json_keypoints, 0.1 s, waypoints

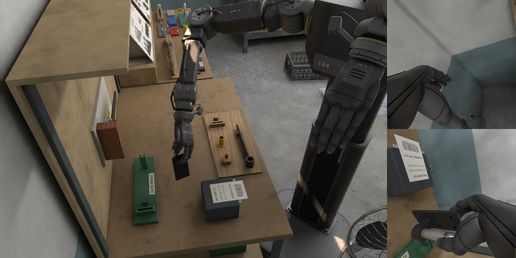R 531 -318 189, 45 -22 -87, 43 90 0, 35, tips 15 15 105, 21 63 105, 7 63 105, -9 36 47, -18 35 43. L 563 109 574, 0 0 -100, -100 0 0, 81, tips 13 10 103, 18 -89 104, 3 -90 105, -11 -90 102, -24 -88 86. Base. Camera 1010 213 941, -54 -51 -67, -66 75 -4
{"right": {"points": [477.2, -292.1, 292.6, 519.6, -342.9, 188.8, 543.1, -293.0, 188.6], "thumb": [14.8, 14.7, 104.6], "index": [21.1, 62.5, 105.3], "middle": [6.6, 62.5, 105.4], "ring": [-8.9, 35.7, 47.0], "little": [-18.5, 34.9, 42.8]}, "left": {"points": [563.5, 109.0, 694.3, 513.0, 109.2, 574.4, 613.6, 109.3, 574.2], "thumb": [12.7, 10.3, 103.3], "index": [17.7, -89.0, 104.3], "middle": [3.3, -89.5, 105.2], "ring": [-10.5, -90.1, 102.1], "little": [-23.6, -87.9, 85.7]}, "base": [0.0, 0.0, 0.000]}

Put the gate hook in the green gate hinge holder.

{"right": {"points": [530.6, -299.8, 281.6, 571.5, -348.1, 177.6, 592.4, -312.6, 177.5], "thumb": [18.2, 60.7, 82.6], "index": [17.6, 37.9, 97.4], "middle": [4.4, 38.1, 94.9], "ring": [-9.1, 36.0, 46.9], "little": [-18.1, 34.9, 42.8]}, "left": {"points": [563.3, 109.4, 694.3, 512.8, 109.4, 574.4, 613.4, 109.5, 574.3]}}
